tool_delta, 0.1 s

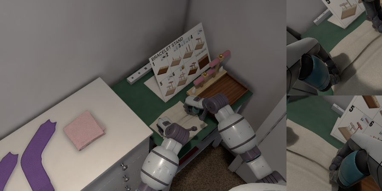R 267 1345 775, 0 100 1, -64 -1 77, 0, tips 22 51 151, 29 68 153, 6 66 153. L 121 1345 643, 1 100 0, 46 -1 -89, 0, tips 22 -53 151, 29 -70 154, 6 -66 153. Base. Camera 1364, 0 83 55, 100 0 0

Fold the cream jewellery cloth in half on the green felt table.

R499500500500500500500t501511496i500492497m500498499 L500500500500500500500t501491497i500509497m500502499 B500500500
